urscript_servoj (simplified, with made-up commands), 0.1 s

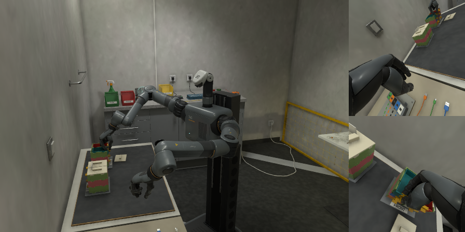R joints 95 96 -108 118 67 -58 79, 569 -386 964, -11 5 -99, 87 -48 -12, 3, tips 17 36 123, 24 55 124, 6 56 124, -14 43 56. L joints 72 61 -53 59 117 -73 -50, 703 303 1029, 3 -11 -99, -51 86 -11, 18, tips 17 -29 123, 25 -64 125, 6 -64 125, -13 -40 67. Torso joints 621. Base. Camera 1179 1187 1681, -57 -77 -29, -80 59 -1
right: servoj([1.6551, 1.6742, -1.8830, 2.0529, 1.1681, -1.0140, 1.3791])
right: rq_move(246)
right: set_thumb([0.017, 0.036, 0.123])
right: set_index([0.024, 0.055, 0.124])
right: set_middle([0.006, 0.056, 0.124])
right: set_ring([-0.014, 0.043, 0.056])
left: servoj([1.2621, 1.0681, -0.9192, 1.0236, 2.0346, -1.2761, -0.8652])
left: rq_move(206)
left: set_thumb([0.017, -0.029, 0.123])
left: set_index([0.025, -0.064, 0.125])
left: set_middle([0.006, -0.064, 0.125])
left: set_ring([-0.013, -0.040, 0.067])
set_torso([0.621])
set_base([0.000, 0.000, 0.0000])

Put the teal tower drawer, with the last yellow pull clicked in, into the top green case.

right: servoj([1.6508, 1.6535, -1.8805, 2.0217, 1.1972, -1.0078, 1.3591])
right: rq_move(255)
right: set_thumb([0.023, 0.070, 0.106])
right: set_index([0.023, 0.041, 0.118])
right: set_middle([0.006, 0.043, 0.117])
right: set_ring([-0.013, 0.043, 0.056])
left: servoj([1.2622, 1.0677, -0.9191, 1.0226, 2.0348, -1.2765, -0.8657])
left: rq_move(205)
left: set_middle([0.006, -0.065, 0.124])
set_base([0.000, 0.000, 0.0002])
